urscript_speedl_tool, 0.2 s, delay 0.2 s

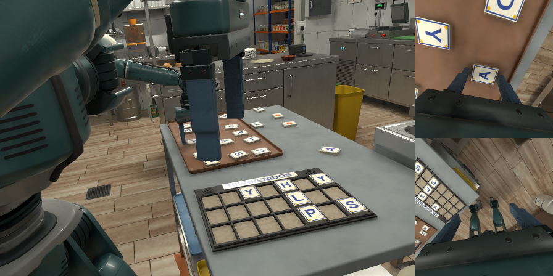R 8 102 302, 0 100 0, -28 0 -96, 110. L -85 384 1005, -1 100 0, -96 -1 -26, 64. Base. Camera 404, -3 36 93, 100 9 0

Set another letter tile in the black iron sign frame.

speedl(in_tool([0.000, 0.000, 0.000, 0.00, 0.00, 0.00]), a=5) # right
rq_move(0) # right
speedl(in_tool([0.000, 0.000, 0.000, 0.00, 0.00, 0.00]), a=5) # left
rq_move(228) # left
set_base([0.000, 0.000, 0.00])
